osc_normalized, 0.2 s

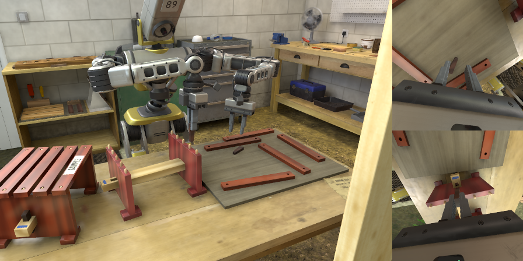R 445 -8 206, 4 -7 -100, 99 12 3, 11. L 370 213 124, 5 -16 -99, -75 -65 6, 34. Base. Camera 1318 -362 580, -85 36 -38, 39 92 -2

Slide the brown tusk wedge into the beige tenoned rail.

[0.007, -0.036, -0.176, -0.004, 0.023, -0.011, 1.00, -0.049, 0.038, -0.161, 0.005, -0.076, -0.190, 0.37, 0.000, 0.000, 0.000]
